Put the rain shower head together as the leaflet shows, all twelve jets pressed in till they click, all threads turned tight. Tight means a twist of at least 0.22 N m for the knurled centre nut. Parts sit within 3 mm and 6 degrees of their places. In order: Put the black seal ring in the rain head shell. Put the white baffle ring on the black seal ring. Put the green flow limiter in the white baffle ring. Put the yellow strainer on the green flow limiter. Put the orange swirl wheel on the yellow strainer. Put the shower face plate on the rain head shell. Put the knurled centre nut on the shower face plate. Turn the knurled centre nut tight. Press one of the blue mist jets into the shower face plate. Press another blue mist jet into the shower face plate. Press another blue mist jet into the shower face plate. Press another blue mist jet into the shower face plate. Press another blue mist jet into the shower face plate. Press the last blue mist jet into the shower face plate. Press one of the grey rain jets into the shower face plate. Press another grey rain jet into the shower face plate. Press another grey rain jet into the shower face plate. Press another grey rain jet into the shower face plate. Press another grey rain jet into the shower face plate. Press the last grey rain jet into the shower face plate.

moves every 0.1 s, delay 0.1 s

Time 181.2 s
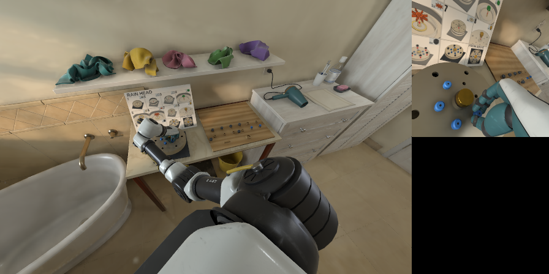C548 R446655377500600500557500582006t516535624i523554625m507558625r490543556l478542551e482617293 E453548

R501504498t502523490i498487495m499488494
R501504498t502526489i497486494m499487493
hold
hold
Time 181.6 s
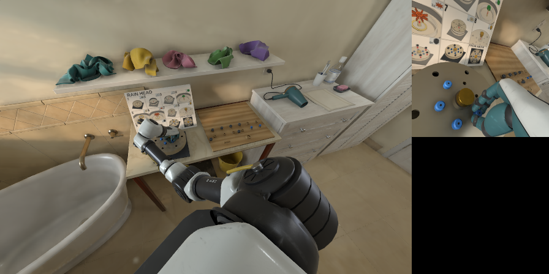C548 R446655377500600500557500582005t517536624i523554625m506558624r490543556l478542551e482617294 E453548

R501506498
R501509498
R501512498
R501513498
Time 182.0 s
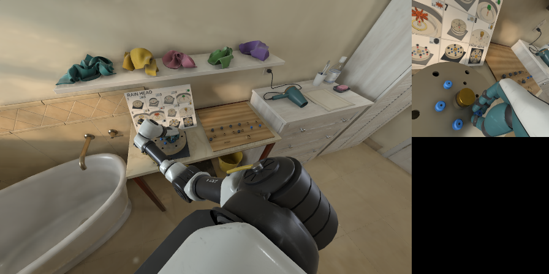C548 R446656378500600501557499582005t517536624i523554625m506558624r490543556l478542551e482617294 E453548

R502513497
Rm500488495
hold
hold
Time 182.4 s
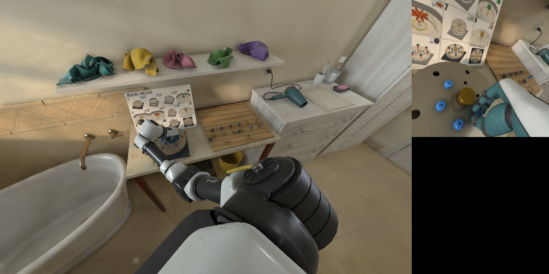C548 R446657378499600501557499582005t516536624i523554625m506558624r490543556l478542551e482617295 E453548

R501508498t501513495i499493497m500494497
R501505498t500501500i500500501m499500500
R501501498t500498500i500502500m500502500
R501497498t500497500i500505500m500504500
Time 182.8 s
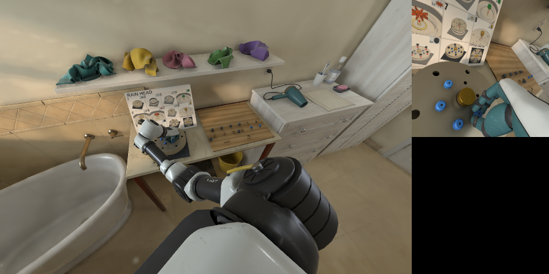C548 R446656377500600500557500582008t516533624i523554626m506559625r490543556l478542551e482617294 E453548

R502491498500500499500t500491500i499510499m500510500r500499502l500499501
R503484500502500499500t499491499i500513499m500510500r500498506l501497503
R507483505505500497500t499494500i500510500m500504501r500499504l501498505
R510489509508500495500t499499500i501505500l500499503
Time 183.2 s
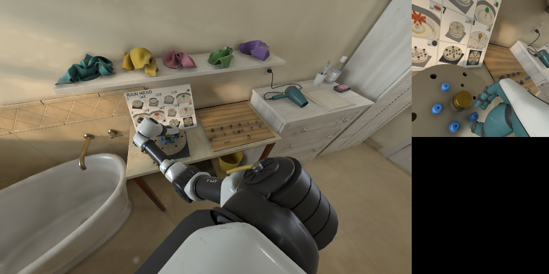C548 R448652378502600503557497582028t516525624i523567625m506569625r490541560l479539554e482617293 E453548

R508496508506500495500i501501501r500499505l500500502
R504502503503500498500r500499505l500501503
R501507500i500499500
R500511498r500500502l500500502
